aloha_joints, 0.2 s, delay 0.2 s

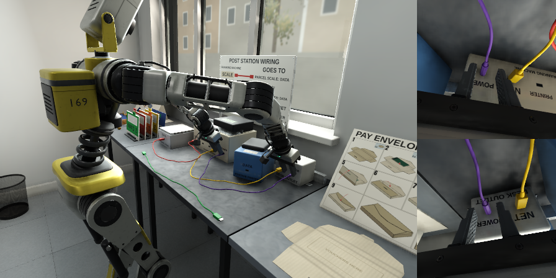R joints 83 51 -115 74 -109 36 -136, 591 -381 827, 50 -5 -87, 11 99 0, 33. L joints 83 4 -116 77 -127 57 -92, 536 -31 826, 51 -5 -86, 10 99 0, 33. Torso joints 428. Base. Camera -262 -821 1248, 65 70 -31, 74 -68 2
[1.447, 0.064, -2.018, 1.343, -2.208, 0.989, -1.613, 0.30, 1.454, 0.899, -2.001, 1.283, -1.902, 0.622, -2.369, 0.30, 0.428, 0.000, 0.000, 0.000]

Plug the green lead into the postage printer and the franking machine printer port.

[1.516, 0.202, -2.007, 1.681, -2.259, 1.233, -1.277, 0.30, 1.551, 1.049, -2.036, 1.694, -2.221, 0.901, -1.780, 0.30, 0.428, 0.000, 0.000, 0.000]
